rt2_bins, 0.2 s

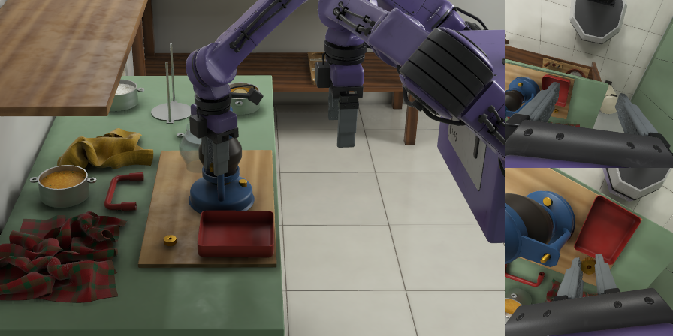R 557 -192 167, -2 0 -100, -53 85 1, 24. L 343 -18 332, 0 0 -100, 0 100 0, 94. Base. Camera 569 1257 972, -5 -87 -49, -100 6 0

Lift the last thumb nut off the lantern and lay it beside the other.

0 164 119 105 129 129 52 254 128 128 128 128 128 128 0 128 128 128
